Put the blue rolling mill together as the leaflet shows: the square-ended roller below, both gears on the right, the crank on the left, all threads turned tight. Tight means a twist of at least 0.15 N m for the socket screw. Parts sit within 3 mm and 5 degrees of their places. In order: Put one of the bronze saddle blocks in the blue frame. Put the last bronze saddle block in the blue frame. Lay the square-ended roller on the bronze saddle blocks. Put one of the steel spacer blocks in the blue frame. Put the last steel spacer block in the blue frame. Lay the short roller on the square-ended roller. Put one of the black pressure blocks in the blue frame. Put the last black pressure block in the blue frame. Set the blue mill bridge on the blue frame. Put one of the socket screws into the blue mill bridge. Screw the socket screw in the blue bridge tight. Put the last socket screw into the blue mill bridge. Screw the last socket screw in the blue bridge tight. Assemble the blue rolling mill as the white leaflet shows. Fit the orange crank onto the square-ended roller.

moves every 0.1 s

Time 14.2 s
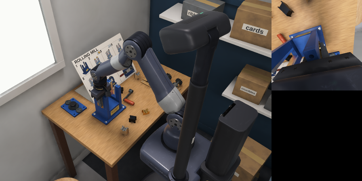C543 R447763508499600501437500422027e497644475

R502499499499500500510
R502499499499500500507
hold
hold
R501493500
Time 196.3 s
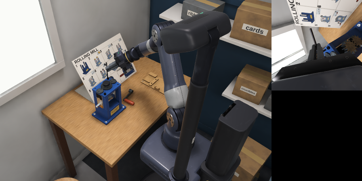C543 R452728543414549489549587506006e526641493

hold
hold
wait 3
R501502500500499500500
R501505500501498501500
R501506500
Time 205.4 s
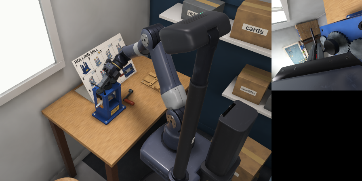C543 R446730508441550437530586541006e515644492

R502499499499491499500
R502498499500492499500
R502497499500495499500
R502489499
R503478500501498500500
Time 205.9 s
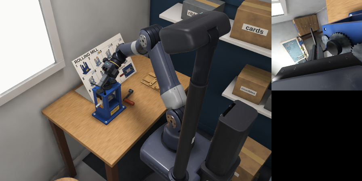C543 R446727508447551432527586543006e513646493

R507466506505498502500
R511461512508497504500
R516465518512496506500
R519475522515495506500
R522486524517494506500
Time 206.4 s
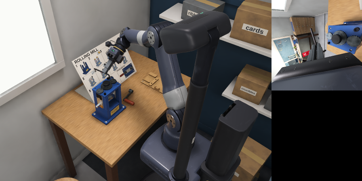C543 R454711517447560440516577562006e521638487

R523496525517493506500
R524507527517493506500
R524515527517493505500
R524522527517493505500
R525526528517493504500
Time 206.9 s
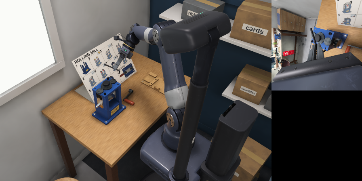C543 R467718532447572454499553585006e527638489

R525528528517492503500
R525528527517492503500
R525528528517492503500
R526528528517492503500
R525527528517491502500
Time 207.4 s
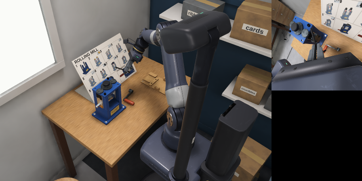C543 R481734548448580471482524596006e530641496

R525527528517491502500
R524526528517491501500
R526527528517491501500
R525527528517491500500
R525527528517491500500
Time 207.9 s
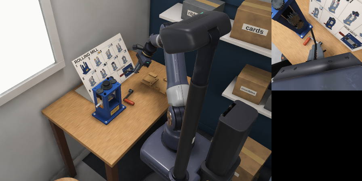C543 R494749564451586488465493593006e535647503

R525526528517490500500
R525526528517490499500
R525526528517491498500
R525526528517491498500
R525527528516491498500
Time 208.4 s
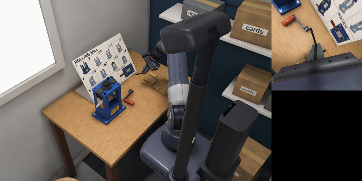C543 R508764579453588507449466579006e540655512

R525526528516490497500
R525526528517490496500
R524525526516491496500
R521524523514492497500
R517523519511494497500
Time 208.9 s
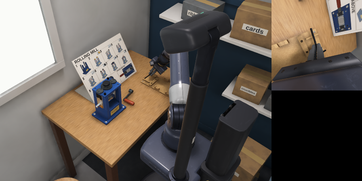C543 R520778594456587523434451557006e546666520

R510518511507497498500
R505512505503499499500
R502506501501499499500
hold
hold
hold
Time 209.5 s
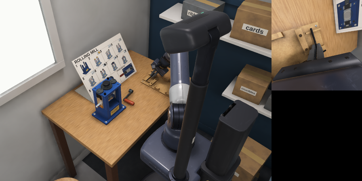C543 R522783596457586526432450553006e547671523

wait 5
R499499499
hold
hold
hold
R500503499499499502500
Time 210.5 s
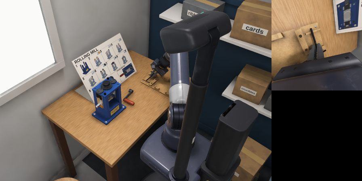C543 R522783596456586526432450553006e547671523

R500506499498498503500
R501507499498498503500
R500504499499498502500
R500502499
hold
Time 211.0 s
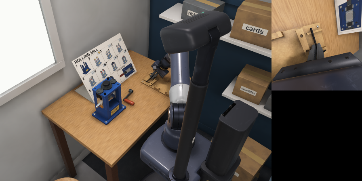C543 R522786596453585522432448552006e549675525

R501499499500500501500
R500499499
R500499499500500500500
hold
R500499499500500500510
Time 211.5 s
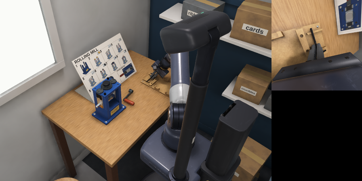C543 R522786596452585522432448552006e549675525

hold
hold
hold
R501498499
R504493498
R506489497
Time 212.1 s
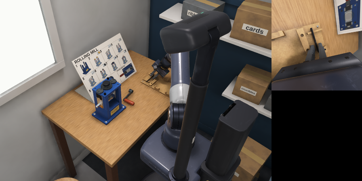C543 R523784596452585522432448552016e549674525

R506489496
R504489496
R501486495501498499500
R497482493502496497500
R491484487504491495500
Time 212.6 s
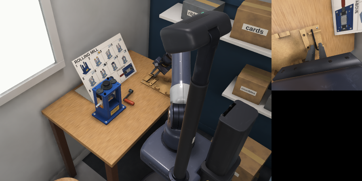C543 R523777593454586522428449548016e550668521

R487490480505487493530
R487496477505486492500
R486498477505485492500
R486499477505484492500
R486499477505484492500
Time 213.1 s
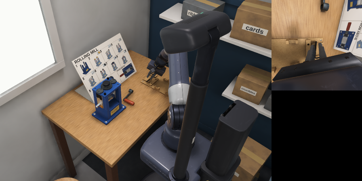C543 R516776581461590519412458520016e543660516

R486499477505484493500
R486499477504484493500
R486500477504484493500
R486499478504484493500
R486499477503484493500
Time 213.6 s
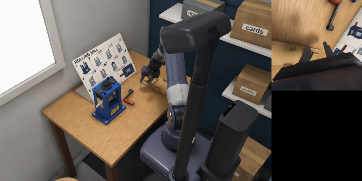C543 R508776569468594515405470489046e536654510

R486499477503484493500
R486500477503484493500
R487499477503483493500
R487499477502483493500
R486499478502484493500
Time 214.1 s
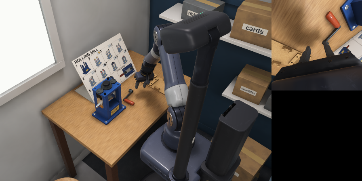C543 R500776557477597512410484458046e529650505

R486499477502484494500
R486499477501483494500
R486499477501483494500
R486499477501483494500
R487500477500483494500
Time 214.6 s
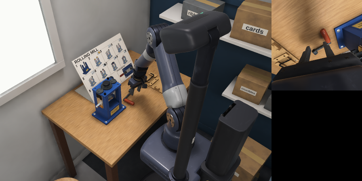C543 R492775544486599508427495432046e521647499

R488501479500484495500
R489502481500486496500
R491503484500489496500
R494505489500492497500
R497506494500495499500
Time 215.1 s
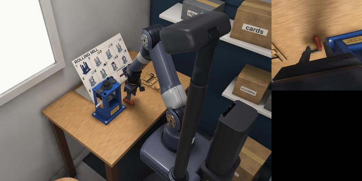C543 R487778536491599506443500418046e515647496

hold
R500501499
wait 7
R501500500
hold
hold
R501499500
hold
R501501500
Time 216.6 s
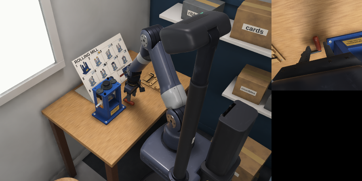C543 R487778536491599506444500417046e514647496

R501508500
R502516500500499500500
R502520500
R501520499
R500516499
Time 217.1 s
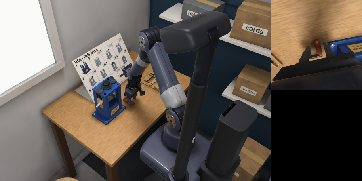C543 R488787536491599506445500417046e512653501

R500511500
R501505500
hold
hold
R501499499500500500467
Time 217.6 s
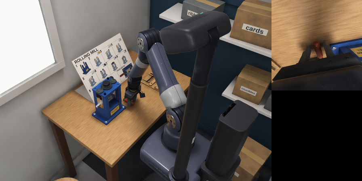C543 R488790536491599506445500417046e511655503

hold
hold
hold
hold
hold
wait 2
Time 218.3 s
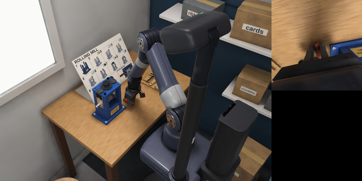C543 R488790536491599506445500417023e511655502

R500489500
R501476499500501500500
R503462492500504499500
R505455484501508499500
R508452477502512499500
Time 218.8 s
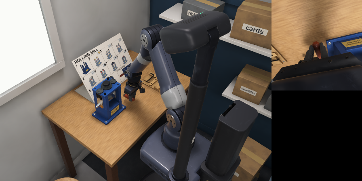C543 R489775533493600507439501420023e516644493

R510454472501515498500
R511456470501517498500
R510457470501517498500
R510457471502516499500
R510456470502516499500
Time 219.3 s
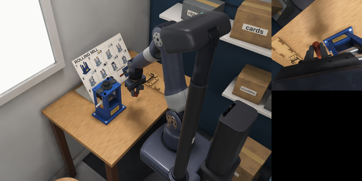C543 R494751517498599511418505442023e527628467

R510456470502517499500
R507457470502517498500
R497463471503518498500
R486471473503518499500
R472480476503518500500
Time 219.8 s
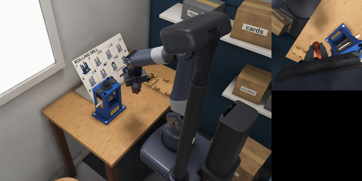C543 R494731501505599516404509473023e542623446

R460488479503518500500
R453495481503517500500
R450499482504516500500
R450500483504515500500
R450500482504516501500
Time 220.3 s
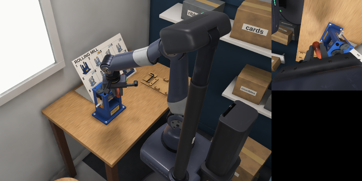C543 R470727490512597520401511505023e528625450

R450500482504516501500
R451500483505516501500
R451500483505516501500
R451500483505515501500
R451500483505515501500
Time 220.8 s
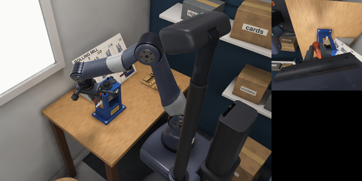C543 R442727480517595524407508536023e505633451

R451500483505515501500
R451501487506515502500
R451504493506514502500
R456510508504511501500
R463516523503508501500
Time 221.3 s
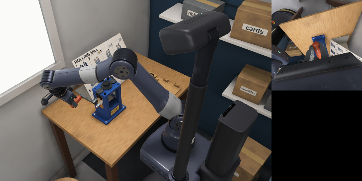C543 R415730476523593528420502560023e482649450

R471521536502505501500
R479523542
R483522545
R484522543
R487523536
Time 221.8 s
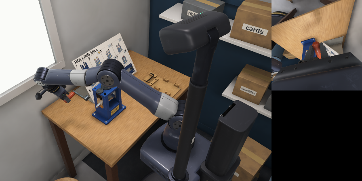C543 R402742497524593528423500564023e469669461

R491522527
R496517516
R500512506
R501505502
hold
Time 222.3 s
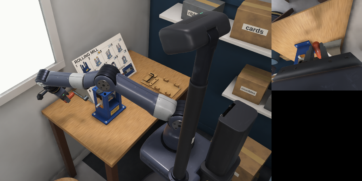C543 R399751505523593529422500563023e465679466

hold
hold
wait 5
R503498500
hold
hold
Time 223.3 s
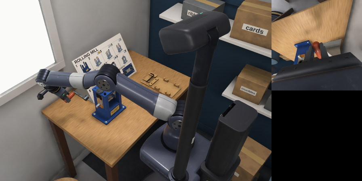C543 R399751505523593529422500563023e465678466

hold
R505504497497500502500
R510510493494500504500
R516515490492500507500
R518518488489500509500
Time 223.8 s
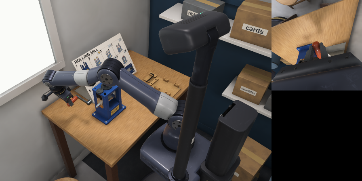C543 R404757502515597519422500563023e469671467

R517516489489500508500
R515514492491500506500
R512508497494500504500
R510503503
R509500506499500501500
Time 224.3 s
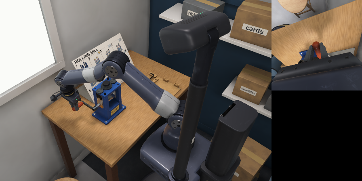C543 R410763500507599507422501563023e475664470

R508499506
R509498508
R512499510
R514500511
R515501511
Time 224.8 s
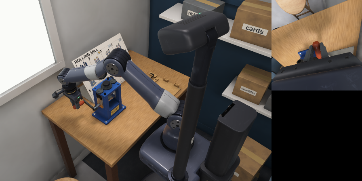C543 R410762503503600507423498564025e477661471

R515501507
hold
hold
hold
R509501497
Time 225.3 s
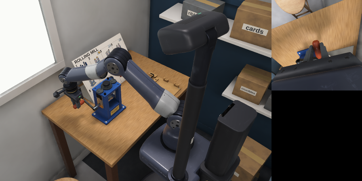C543 R411762504503600507423497564024e478661472

R504501492
R499500488
R494498487501499496500
R489493492503500496500
R486488499506500495500
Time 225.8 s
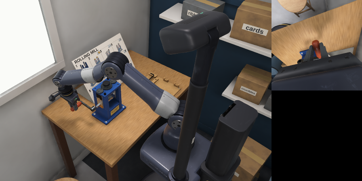C543 R408761499509599510422501563023e474664469

R485483506509500494500
R485480511511500492500
R488481511510500492500
R490484510508500494500
R494488506506500496500
